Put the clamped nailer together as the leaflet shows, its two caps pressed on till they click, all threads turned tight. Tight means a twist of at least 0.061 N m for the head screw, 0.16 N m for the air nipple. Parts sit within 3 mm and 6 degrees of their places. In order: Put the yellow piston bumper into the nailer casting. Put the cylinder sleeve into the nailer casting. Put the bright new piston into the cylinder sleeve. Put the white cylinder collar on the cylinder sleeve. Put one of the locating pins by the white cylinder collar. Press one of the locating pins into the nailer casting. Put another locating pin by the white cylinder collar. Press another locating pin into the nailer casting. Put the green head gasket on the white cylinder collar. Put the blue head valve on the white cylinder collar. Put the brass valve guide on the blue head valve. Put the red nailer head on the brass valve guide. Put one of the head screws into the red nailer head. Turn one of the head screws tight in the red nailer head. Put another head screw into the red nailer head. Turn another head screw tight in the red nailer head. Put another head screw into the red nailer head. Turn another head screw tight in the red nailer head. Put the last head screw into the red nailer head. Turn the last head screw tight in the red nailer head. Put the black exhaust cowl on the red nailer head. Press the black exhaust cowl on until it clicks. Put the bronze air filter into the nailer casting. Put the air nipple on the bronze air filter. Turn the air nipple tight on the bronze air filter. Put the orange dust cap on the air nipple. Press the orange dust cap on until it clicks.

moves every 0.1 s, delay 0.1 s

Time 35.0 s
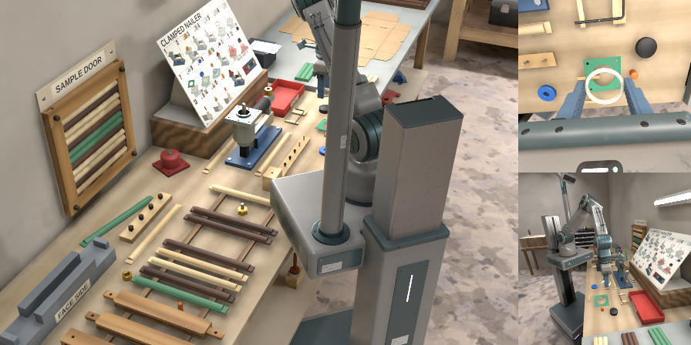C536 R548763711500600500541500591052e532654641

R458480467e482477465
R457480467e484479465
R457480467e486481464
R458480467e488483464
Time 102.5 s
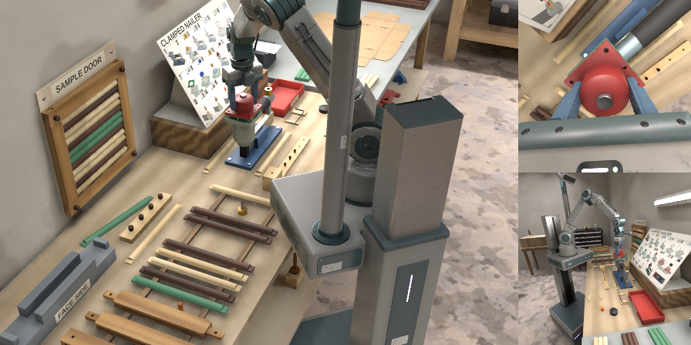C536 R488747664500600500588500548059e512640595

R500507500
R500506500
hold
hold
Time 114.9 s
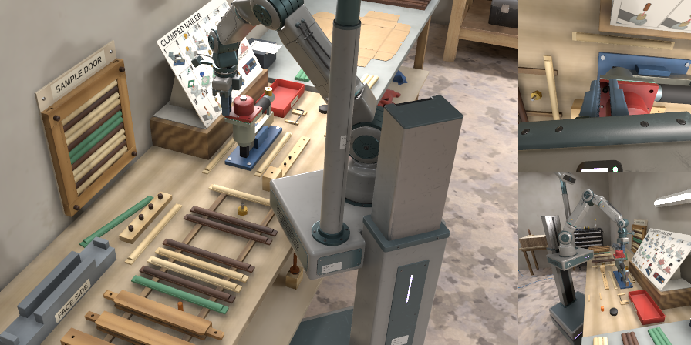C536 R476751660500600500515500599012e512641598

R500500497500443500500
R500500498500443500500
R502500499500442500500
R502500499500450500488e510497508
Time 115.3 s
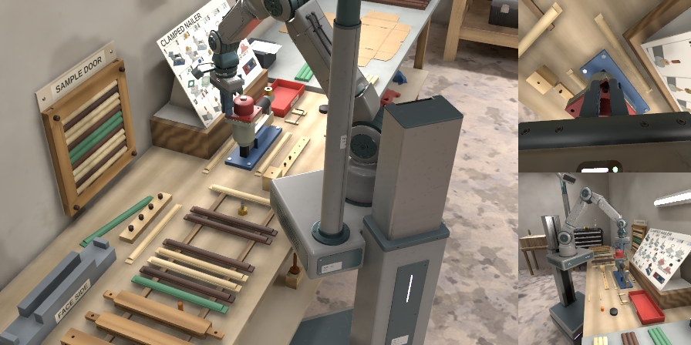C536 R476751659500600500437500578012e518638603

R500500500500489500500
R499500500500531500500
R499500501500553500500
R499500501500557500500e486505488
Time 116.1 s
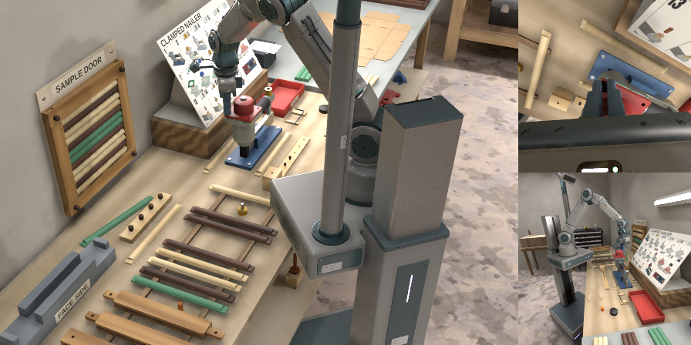C536 R476751660500600500496500600007e514640600

R500500501500511500506
R500500499500469500500
R501500499500447500500
R501500498500443500500e513494510
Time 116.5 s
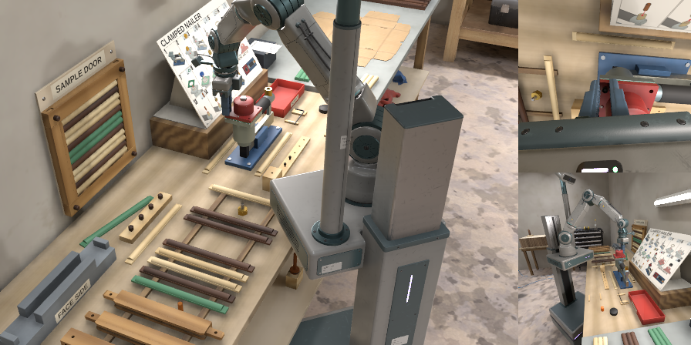C536 R476751660500600500515500599013e512641599

R501500497500443500500
R501500498500442500500
R502500499500442500500
R502500499500450500487e510496508
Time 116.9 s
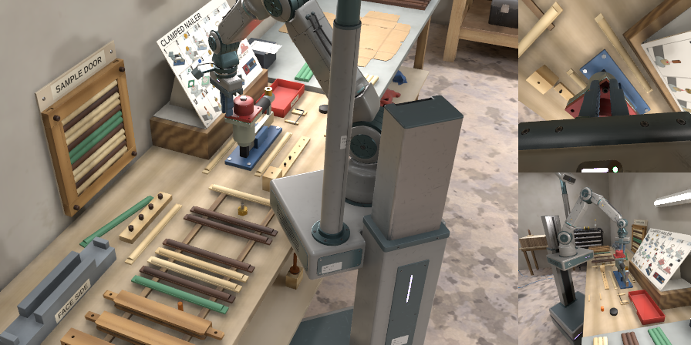C536 R476751659500600500437500578013e518638603

R500500499500489501500
R499500500500531500500
R499500501500553500500
R499500501500558500500e485505487
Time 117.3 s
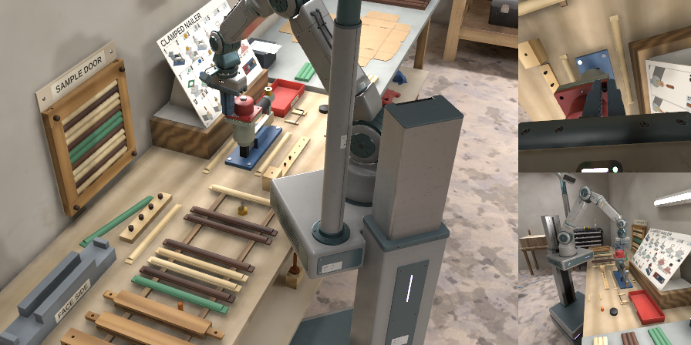C536 R477751659500600500423500564007e519638605

R499500502500558500500
R499500502500557500500
R500500502500557500500
R500500502500550500510e486507488
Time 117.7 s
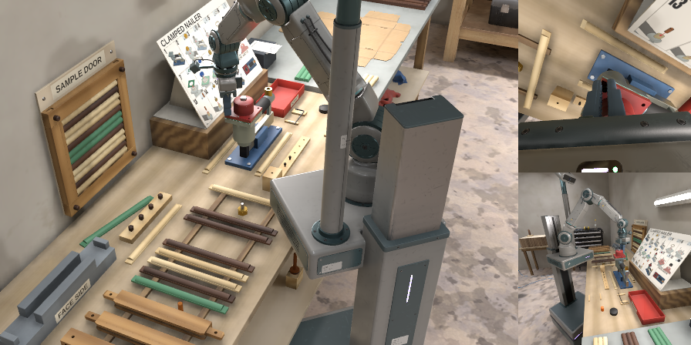C536 R476751660500600500495500600007e513640600

R500500501500512500506
R500500499500469500500
R501499499500447500500
R501499498500442500500e514494511
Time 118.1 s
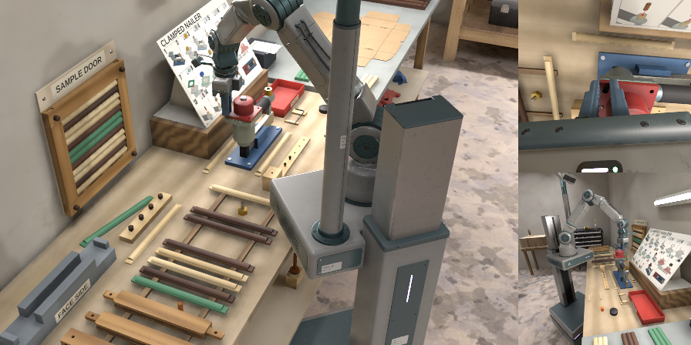C536 R476751660500600500515500599013e512641598

R500500497500442500500
R501500498500443500500
R502499499500443500500
R502500499500450500487e510496508
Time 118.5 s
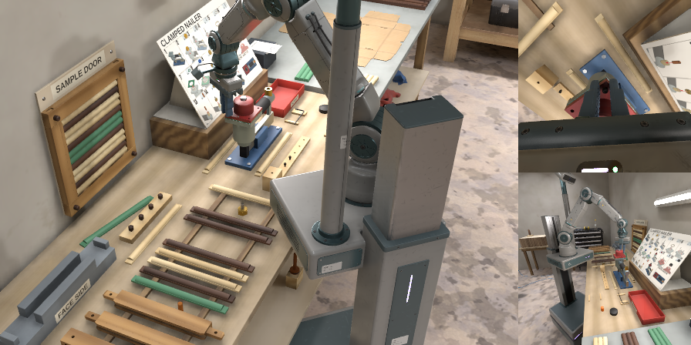C536 R476751659500600500437500578013e518638603

R500500499500487501500
R499500500500528500500
R499500501500550500500
R499500501500554500500e486505488
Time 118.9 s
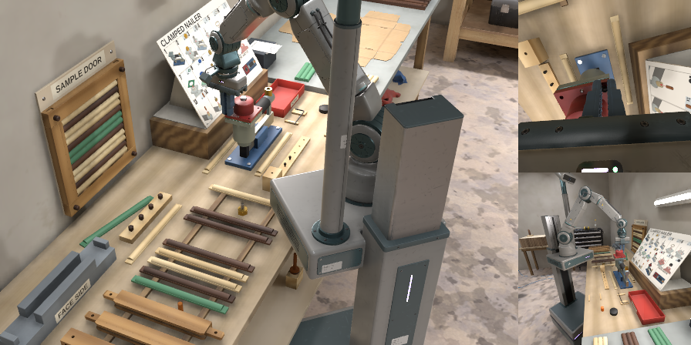C536 R477751659500600500422500562007e519638605

R499500502500554500500
R500500502500554500500
R500500502500554500500
R500500502500551500500e486507489
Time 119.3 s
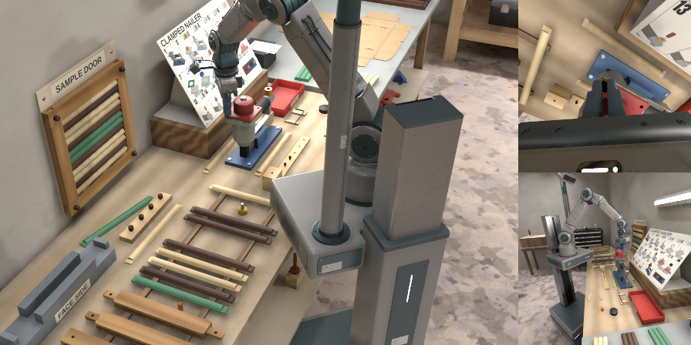C536 R476751660500600500488500599007e514640600

R500500502500532500500
R500500501500512500500
hold
hold
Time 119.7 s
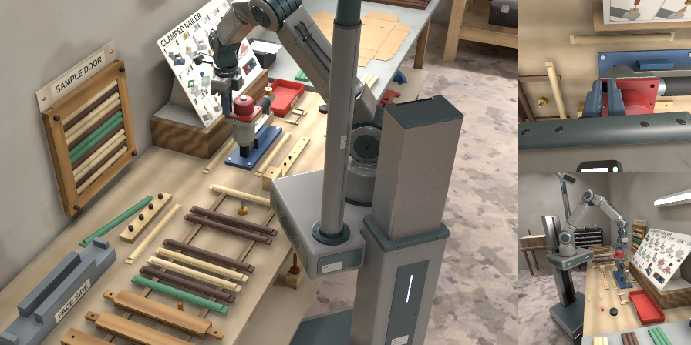C536 R476751660500600500536500593007e510641597

R500500500500478500510
R500500499500457500505
R500500498500447500500e513494510
R501500497500446500500
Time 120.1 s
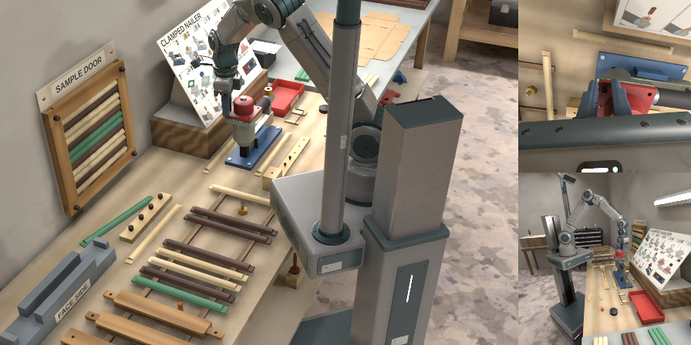C536 R476751660500600500507500600013e512640599

R501500497500446500500
R501499499500446500500e513495510
R502500499500446500500
R501500498500453500488
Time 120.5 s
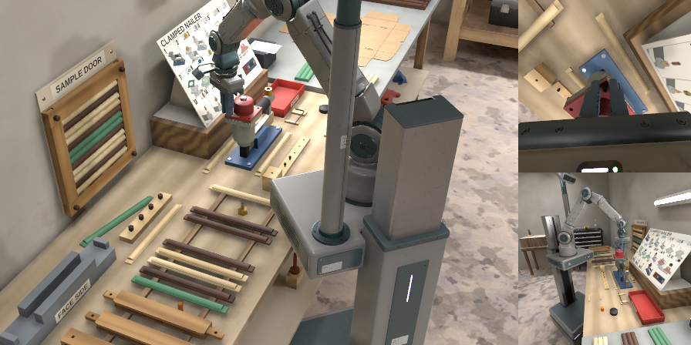C536 R477751659500600500435500576012e518638603

R500500500500491500500
R499500501500532500500e491503493
R499500501500553500500
R499500502500558500500
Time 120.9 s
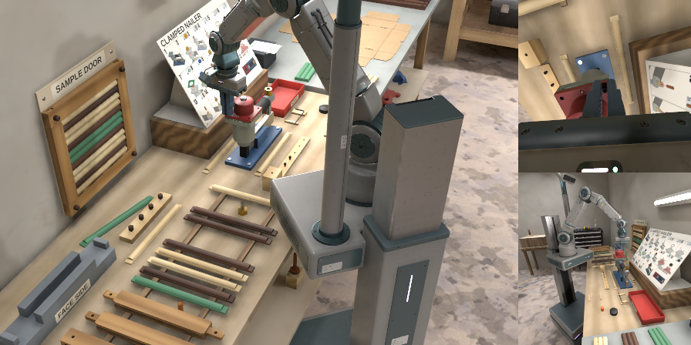C536 R477751659500600500423500564007e519638604

R500500502500558500500e485506488
R500500502500557500500
R501500502500557500500
R501500502500550500510e487507489
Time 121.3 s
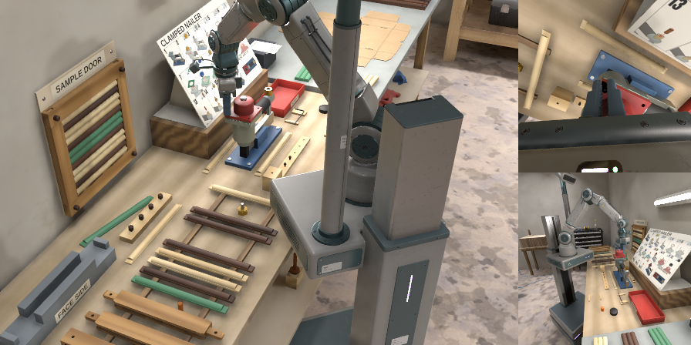C536 R476751660500600500495500600007e513640600

R501500501500511500506
R500500499500469500500
R501499498500447500500
R500499498500443500500e513493510
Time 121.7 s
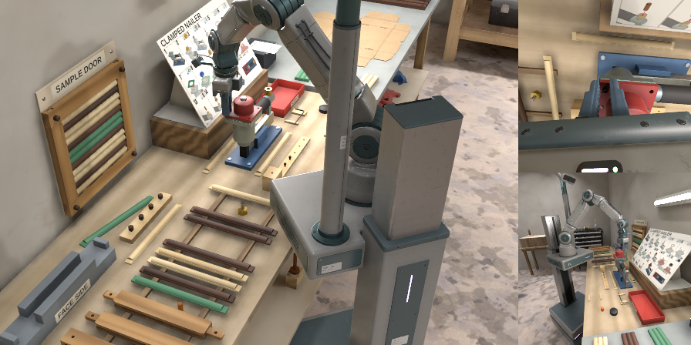C536 R476751660500600500515500599013e512641599

R500500498500442500500
R501500498500442500500
R502500498500443500500e513495510
R502500498500451500487
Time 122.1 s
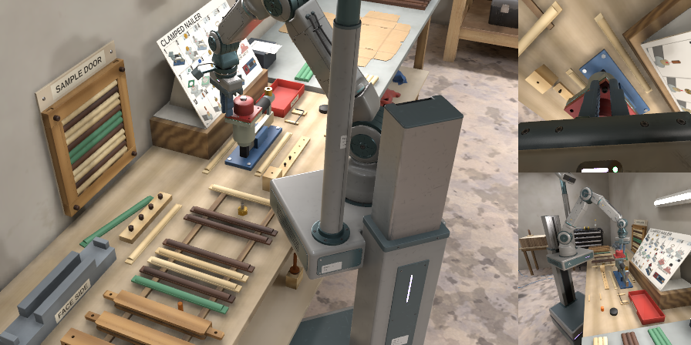C536 R476751659500600500437500577013e518638604

R500500500500489500500
R499500501500531501500
R499500502500553500500e487504488
R500500502500558500500
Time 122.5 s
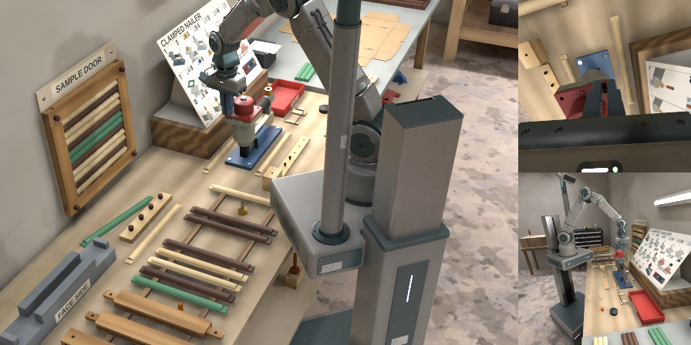C536 R476751659500600500423500564007e519638605

R500500502500558500500
R501500502500558500500e485507487
R501500502500557500500
R501500502500550500510
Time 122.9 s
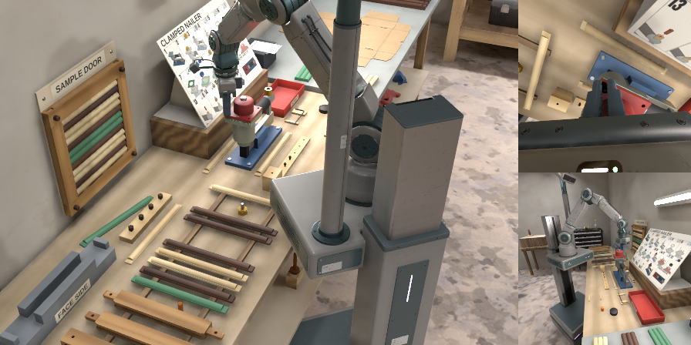C536 R476751660500600500496500600007e514640600

R501499500500511500506
R501499499500469499500e506497505
R501500498500447500500
R500500498500443500500
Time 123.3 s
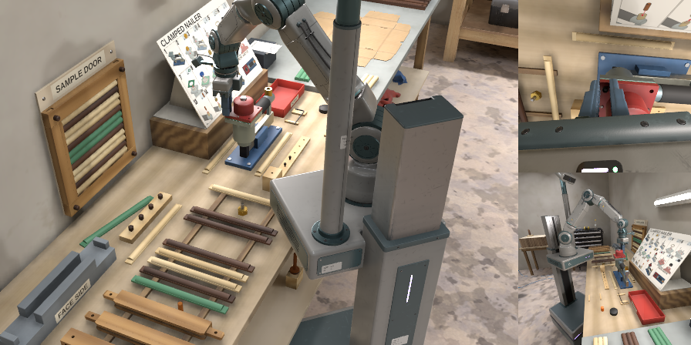C536 R476751660500600500515500599013e512641598

R500500498500443500500e512495511
R501499498500442500500
R501500498500442500500
R502500499500450500487
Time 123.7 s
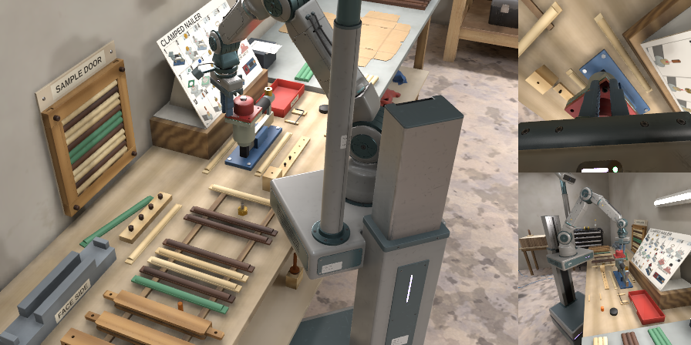C536 R477751659500600500429500571013e519638605

R501500500500489500500
R499500500500531500500e491502492
R499500501500553500500
R499500501500558500500
